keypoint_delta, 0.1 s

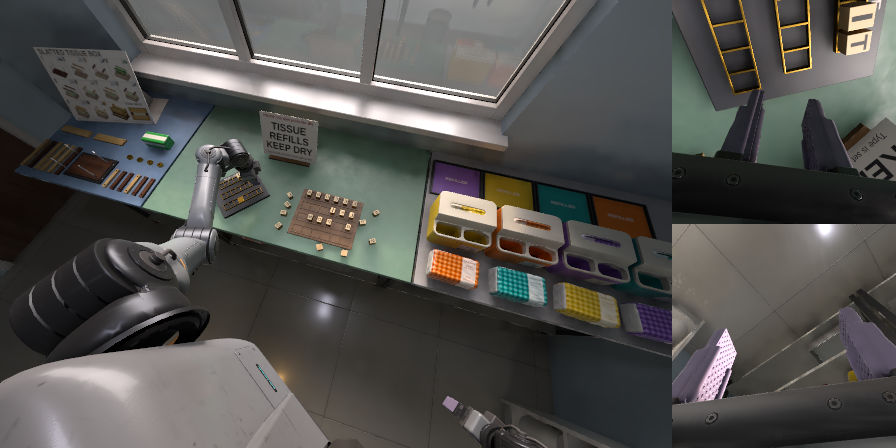R 346 765 -236, 0 100 0, -71 0 71, 94. L -339 782 561, -4 97 23, -23 -23 94, 36. Base. Head 45 66. Camera 1652, 0 91 41, 100 0 0

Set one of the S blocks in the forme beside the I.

R500500500 L514500488524501499483499497 B500500500 E500500
